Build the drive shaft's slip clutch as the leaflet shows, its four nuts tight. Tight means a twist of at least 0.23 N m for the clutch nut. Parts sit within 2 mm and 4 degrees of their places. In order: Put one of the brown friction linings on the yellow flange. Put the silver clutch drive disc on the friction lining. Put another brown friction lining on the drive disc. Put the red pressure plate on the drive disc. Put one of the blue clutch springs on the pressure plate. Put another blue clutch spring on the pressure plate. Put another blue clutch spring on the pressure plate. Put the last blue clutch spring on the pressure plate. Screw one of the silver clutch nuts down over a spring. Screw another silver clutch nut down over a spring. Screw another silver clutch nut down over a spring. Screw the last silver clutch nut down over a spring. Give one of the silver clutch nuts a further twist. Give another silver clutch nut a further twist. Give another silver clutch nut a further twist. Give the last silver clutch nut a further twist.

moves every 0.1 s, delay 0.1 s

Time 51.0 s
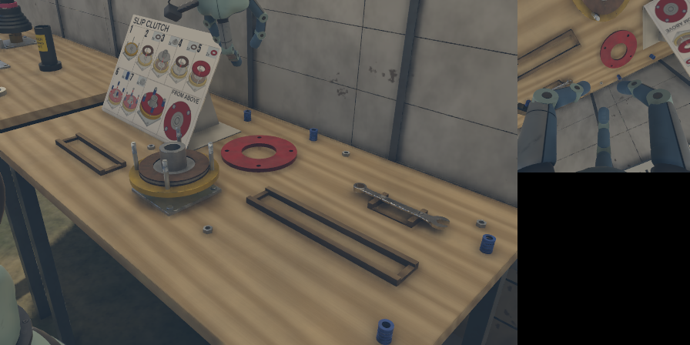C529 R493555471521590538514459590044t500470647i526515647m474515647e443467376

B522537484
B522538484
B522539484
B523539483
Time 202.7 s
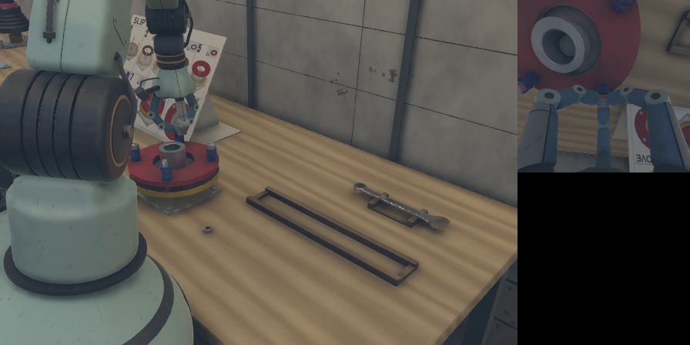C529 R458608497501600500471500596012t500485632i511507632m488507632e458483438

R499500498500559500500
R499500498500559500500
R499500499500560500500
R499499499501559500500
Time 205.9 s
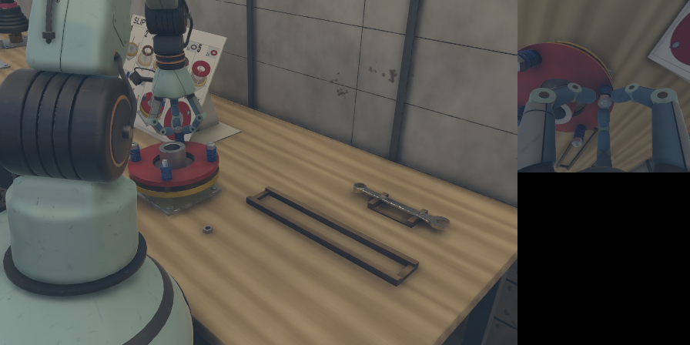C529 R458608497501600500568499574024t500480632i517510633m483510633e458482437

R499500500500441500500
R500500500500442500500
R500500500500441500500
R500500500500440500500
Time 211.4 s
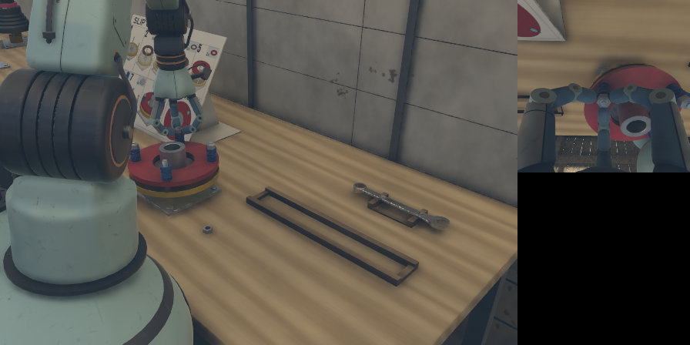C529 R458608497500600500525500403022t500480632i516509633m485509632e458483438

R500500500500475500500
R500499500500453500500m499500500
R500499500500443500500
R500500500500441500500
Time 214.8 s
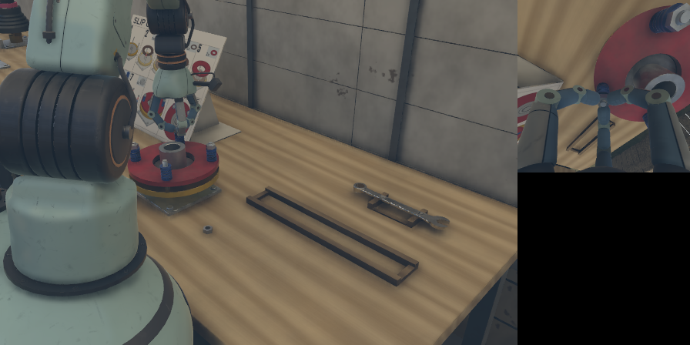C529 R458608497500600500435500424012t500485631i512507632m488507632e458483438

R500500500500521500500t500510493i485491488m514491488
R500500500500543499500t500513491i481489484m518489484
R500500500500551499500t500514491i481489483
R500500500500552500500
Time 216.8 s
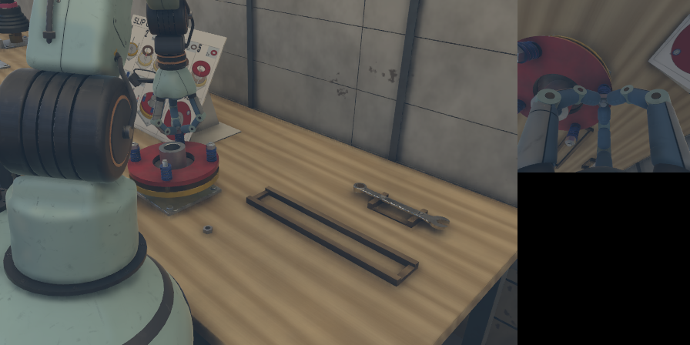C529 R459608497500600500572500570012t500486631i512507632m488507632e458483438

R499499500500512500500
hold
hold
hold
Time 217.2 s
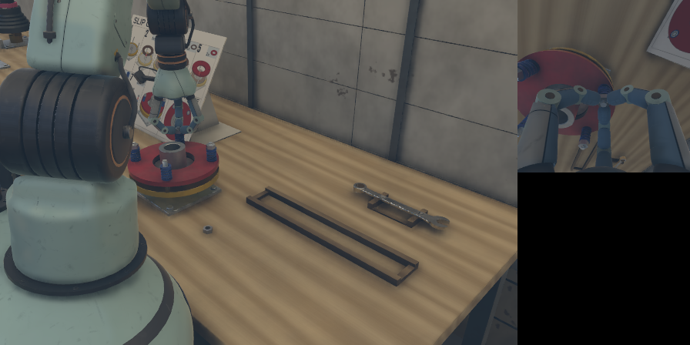C529 R459608497500600499583500555012t500486632i512507632m488508632e458483438

Rt500510493i484492487m514490488
Rt500504498i494497497m505496497
Rt500499500i501500500m499500500
Rt500497500i503502500m497502500
Rt500495500i504502500m496502500
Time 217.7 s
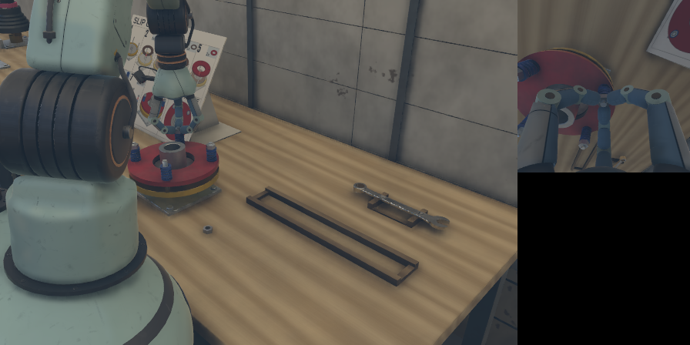C529 R458608497500600500584500555013t500486632i512507632m488508632e458483438

Rt500493501i506503500m495503500
Rt500496500m496502500
Rt500498500i503502500
R501499499m499500500
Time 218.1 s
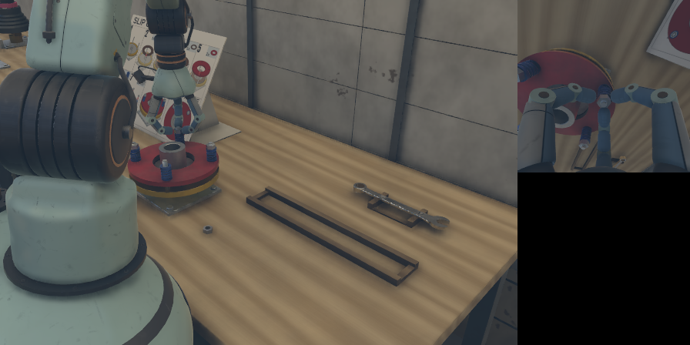C529 R458608497500600499583500555025t500479632i518510632m483511632e458483438

R501492499
R502482498501501500500t500495500i504502500m496502500
R509474491503503499500
R519472481506505498500
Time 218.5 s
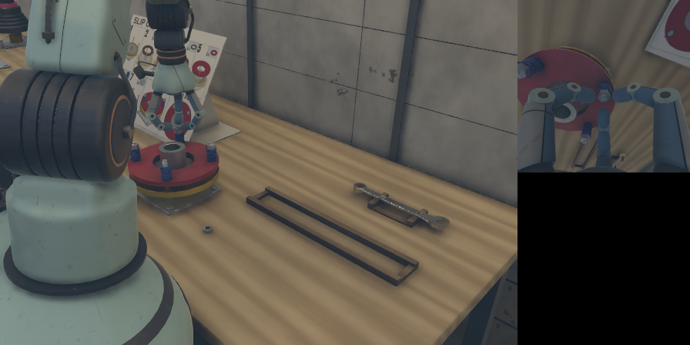C529 R459604497500600500584500555029t500478632i519511632m481511632e458481435

R530475470509509498500
R537480462511511498500
R537488462511511498500
R532494467510510498500
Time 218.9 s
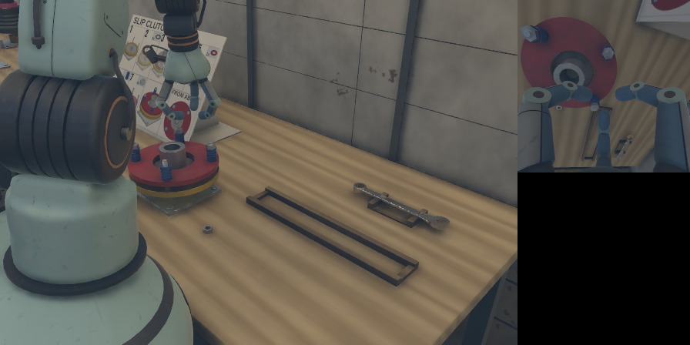C529 R470594485504599513590491543036t500474632i522513632m478513632e461469417

R524498476508507498500
R516500484505504499500
R509501492502502499500
hold
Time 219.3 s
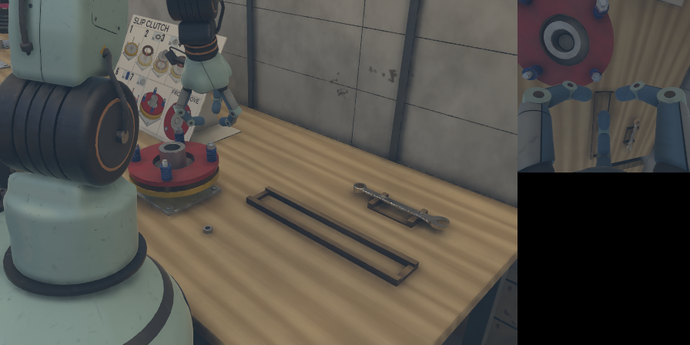C529 R481592474508597525593484532036t500474632i523513632m478513632e463464405

hold
hold
B496500500
B484500500
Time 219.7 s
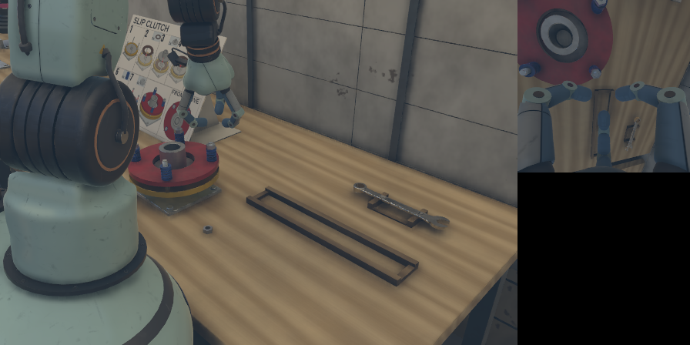C529 R482592473509596525593483531036t500474632i523513632m478513632e463464405

B468500500
B455500500
B451500500
B455500500
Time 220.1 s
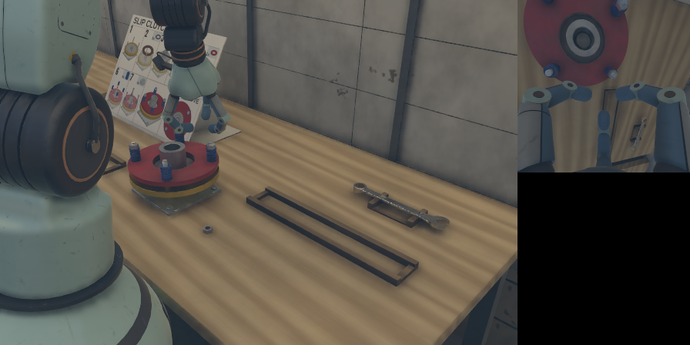C529 R473592465509597524594484531036t500474632i523513632m478513632e454464397

B468500500
B485500500
hold
hold
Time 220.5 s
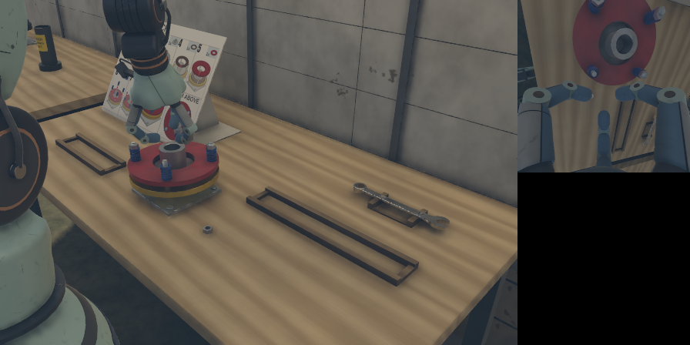C529 R461592454509596525593483531036t500474632i523513632m478513632e443464386

hold
hold
hold
R500500500
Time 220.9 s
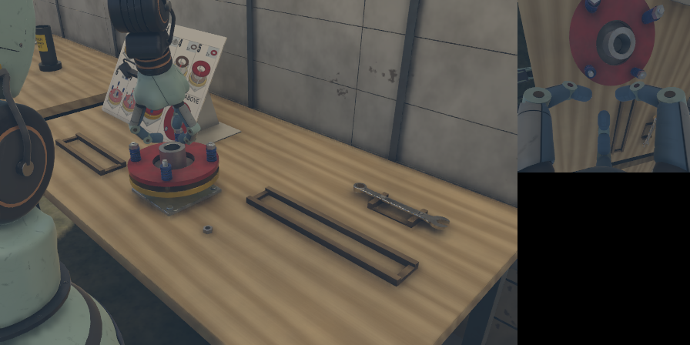C529 R463592455509597525594483531036t500474632i523513632m478513632e444464387

hold
hold
hold
R502499498498494499500
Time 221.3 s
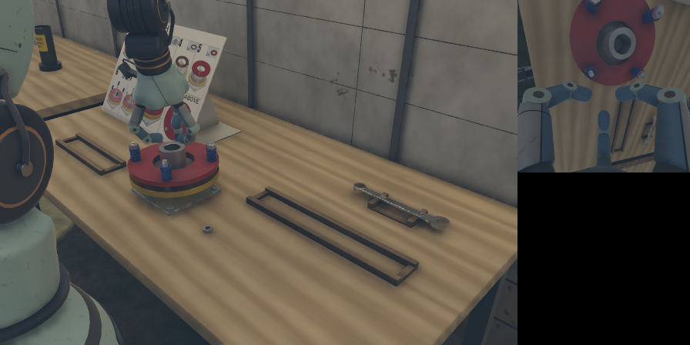C529 R463592455509597525593483531036t500474632i523513632m478513632e444464387

R505499496497486497500
R508500493495477496500
R510502490493469495500
R513506488491462494500
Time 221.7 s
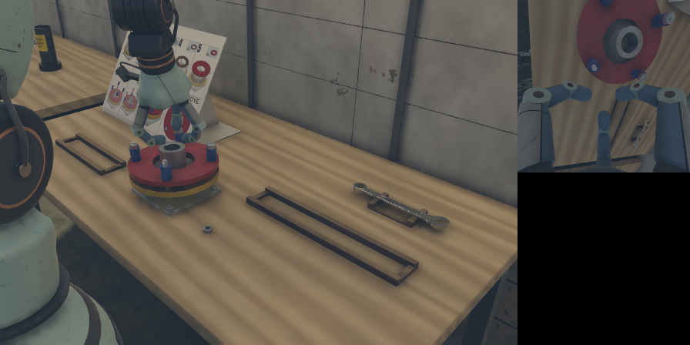C529 R464592453508597522585482550036t500474632i523513632m478513632e444464386

R514511487491458494500
R515517487491456496500
R515523487491455497500
R515533487492455498500
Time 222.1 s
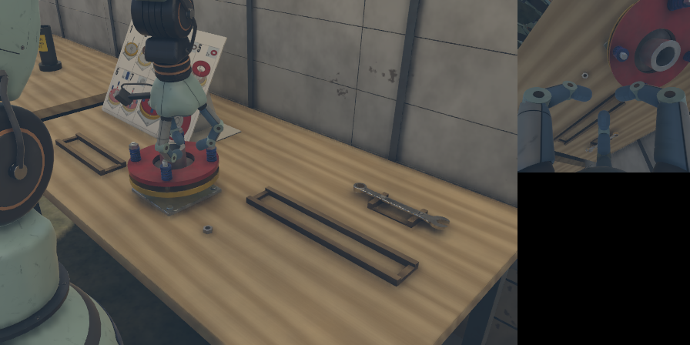C529 R470597447504599512539487591036t500474632i523513632m478513632e448466390

R514543487492456499500
R512546489494462499500
R509544491495470500500
R505534494497482500500
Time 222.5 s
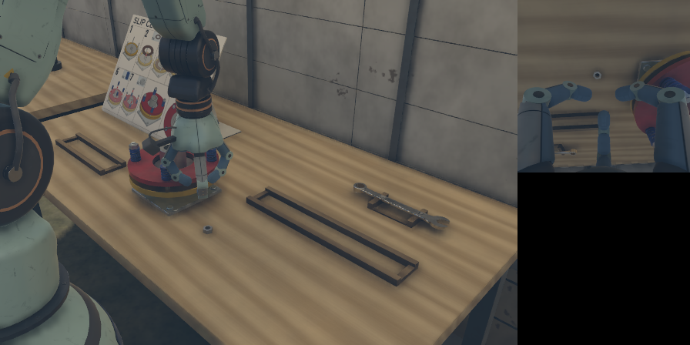C529 R476614441500600502476498597036t500474632i523513632m478513632e457475403

R502523498499493500500
R501512499
hold
hold
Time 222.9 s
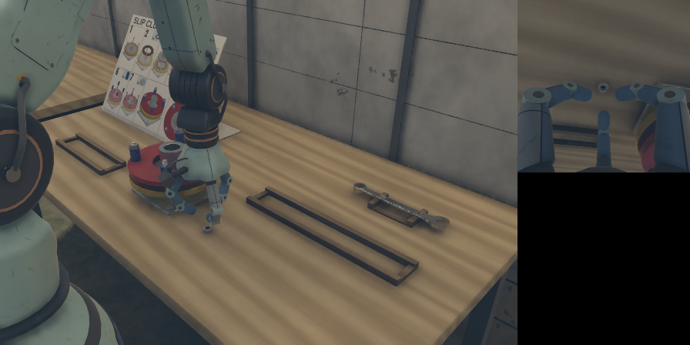C529 R477625439500600499460501592036t500474632i523513632m478513632e462482410

hold
R500507501t500502500i498499499m501499499
R500514501t500504499i495498498m504497498
R501518500t500501500i499499500m501499500
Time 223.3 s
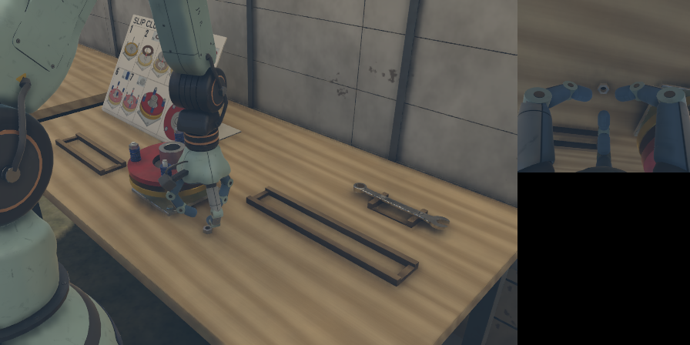C529 R477627440500600499460500592034t500475632i522512632m478513632e463483411

R501519500t500503499i496498498m504498498
R500515500t500500501i500500501m500500501
R500510500t500502500i496498499m504498499
Rt500500501i500500501m500500501
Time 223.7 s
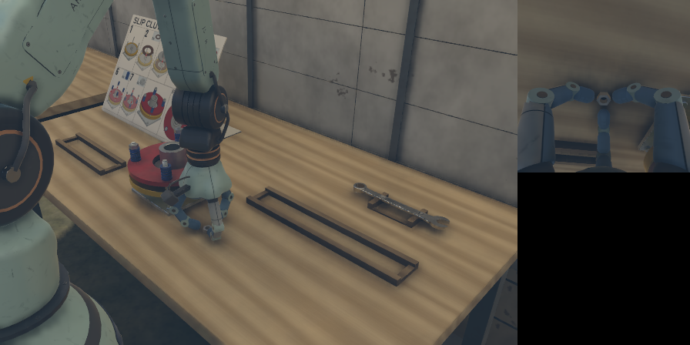C529 R478634440500600499461500592029t500477632i519511631m481511631e466489416

Ri501501501m499501501
R500500500
Rt500505500i497498501m503498501
hold
hold
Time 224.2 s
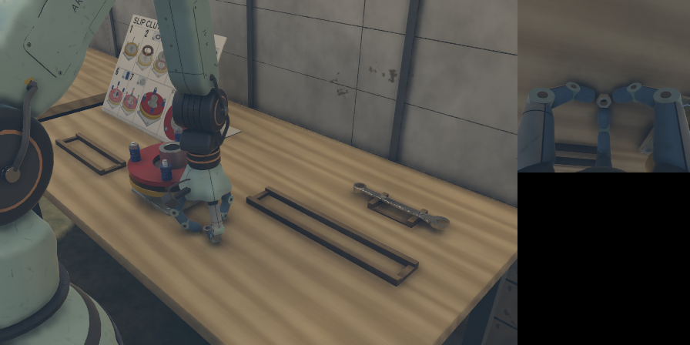C529 R478635440500600499461500592027t500479632i519511632m481511632e466490416

Rt500504500i496498500m504498500
Ri496498500m504498500
Rt500503500i496498500m504498500
Rt500504500i498499500m504498500
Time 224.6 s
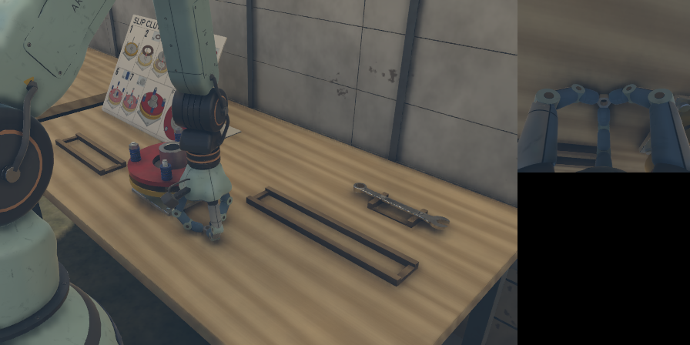C529 R478635440500600500461500592016t500484632i514508632m486508632e466490416

Rt500501499i498499498m502499498
Rt500503497i494497496m505497496
Rt500505495i491495493m508495493
Rt500505496
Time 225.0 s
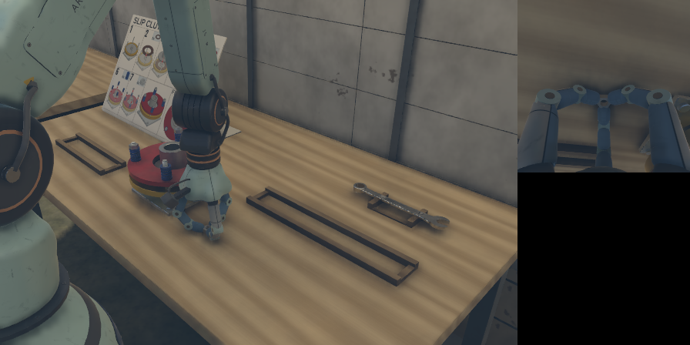C529 R478635440500600499461500592013t500485632i512507632m488507632e466490416

Ri492495495m508496495
Rt500504498
hold
hold
R500490500
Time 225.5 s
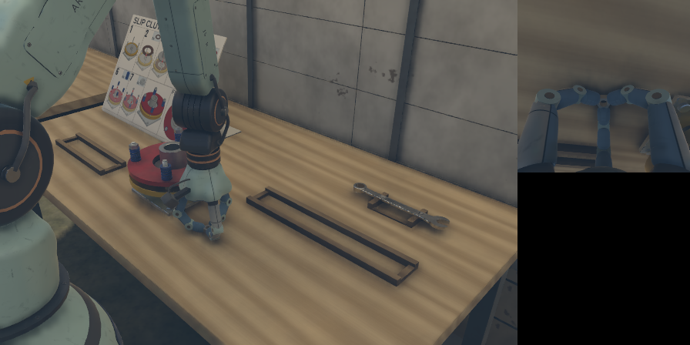C529 R478635440500600499461500592012t500486631i512507632m488507631e466490416

R499479501500497500500
R496467503500487500500
R492458506500476500500
R489453509500465500500
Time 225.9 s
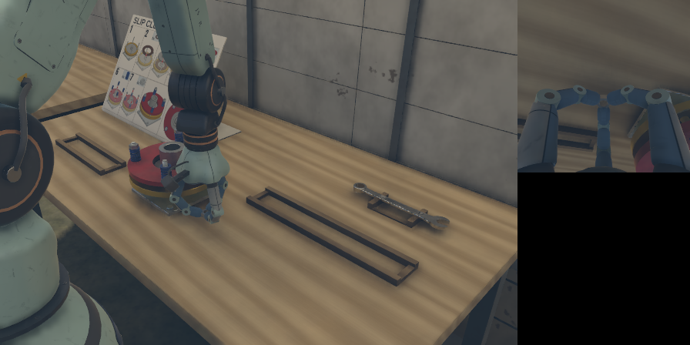C529 R476624441500600500449500586012t500486631i512507632m488507631e463483411

R486454511500456500500
R485460512499453500500
R485468512499453500500
R486476512500453501500
